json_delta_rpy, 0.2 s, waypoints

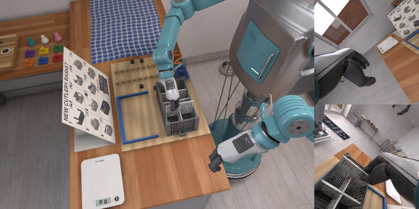R 481 24 150, -1 10 -99, 17 98 10, 0, tips 16 40 124, 22 53 125, 5 54 125. L 480 390 393, 0 0 -100, -100 1 0, 40, tips 15 -19 124, 21 -74 125, 4 -74 125. Base. Camera 706 564 1027, -15 -54 -83, -94 34 -5

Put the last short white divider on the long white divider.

{"right": {"position": {"x": -0.7, "y": -1.9, "z": -10.0}, "thumb": {"thumb_x": 3.6, "thumb_y": 20.0, "thumb_z": -8.0}, "index": {"index_x": -1.4, "index_y": -13.9, "index_z": -6.3}, "middle": {"middle_x": 0.1, "middle_y": -5.8, "middle_z": -2.9}}, "left": {"position": {"x": -0.7, "y": -0.2, "z": -0.5}, "rotation": {"roll": 0.1, "pitch": 0.2, "yaw": 0.6}, "thumb": {"thumb_x": -0.2, "thumb_y": 0.3, "thumb_z": -0.3}, "index": {"index_x": 0.0, "index_y": -0.2, "index_z": 0.0}, "middle": {"middle_x": 0.0, "middle_y": -0.2, "middle_z": -0.4}}, "base": {"forward": 0.1, "left": 0.9, "turn_left": 0.0}}
